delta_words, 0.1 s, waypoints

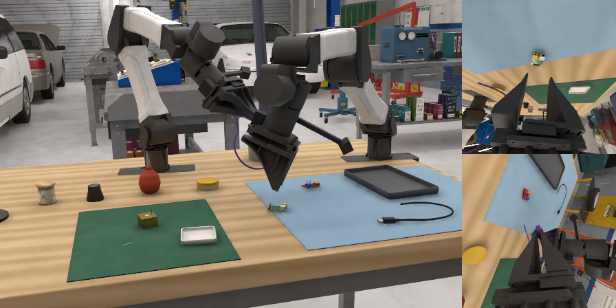R 50 180 1115, 63 68 -37, 60 -73 -31, 8. L 83 283 947, -39 92 8, -26 -3 -97, 40. Camera 341, -1 23 97, 100 3 0

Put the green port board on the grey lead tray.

R right 0 close 4 L right 7 down 41 away 11 tipaway 3 cw 1 tipright 1
